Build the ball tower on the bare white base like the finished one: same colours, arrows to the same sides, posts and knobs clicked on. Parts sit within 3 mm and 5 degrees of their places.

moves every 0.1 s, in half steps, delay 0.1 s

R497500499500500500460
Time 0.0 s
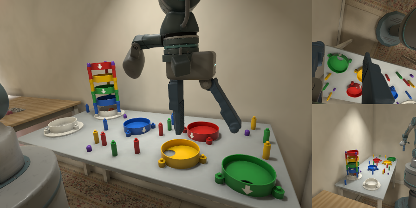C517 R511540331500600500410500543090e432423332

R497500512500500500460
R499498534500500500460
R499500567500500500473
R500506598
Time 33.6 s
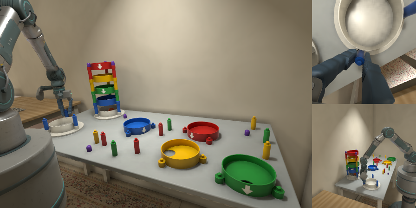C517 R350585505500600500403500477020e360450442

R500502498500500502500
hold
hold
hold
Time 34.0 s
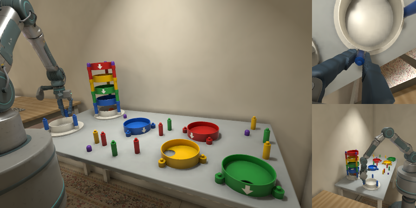C517 R350585505500600500403500477020e360450441

hold
R501502496498500502522
R499502494
hold
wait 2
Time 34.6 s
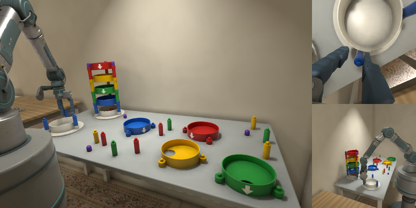C517 R349585504500600500403499477042e360450442

R500486498
R498464498
R497440497
R497428497
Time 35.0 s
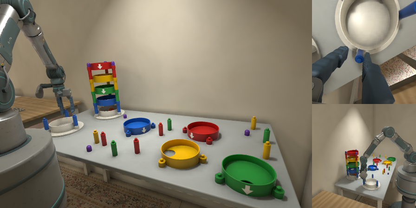C517 R349580504499600499403499478042e361448440

R512432492500504500500
R534448485498512500500
R567464473498520500500
R594474462500526500500
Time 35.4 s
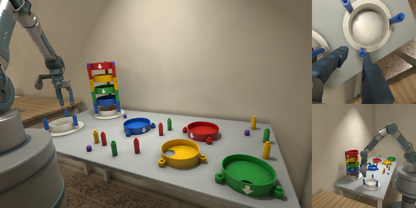C517 R353567503499600499401499483042e363441433

R613482455500530500500
R619490452500530500500
R619496453500530500500
R621500451500532498500
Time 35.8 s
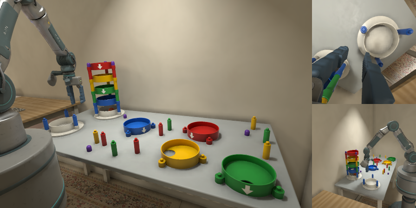C517 R376564494498600500400498504042e373435426

R620502452500532498500
R620506452500530498500
R621508453500530498500
R620510452499532498500
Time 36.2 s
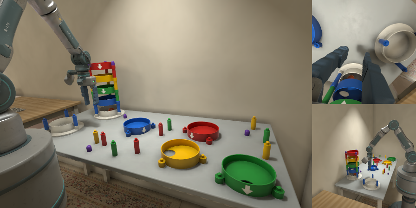C517 R401564484498600500403498526042e384432420

R620510454499532498500
R619512454499532498500
R619516452499530498500
R620518453499530498500
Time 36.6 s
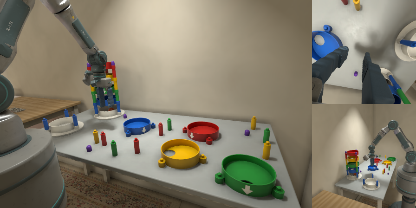C517 R426566475498600500412498547042e396433417

R619520454499532498500
R619522454499532498500
R618526453499532498500
R617530455500530497500
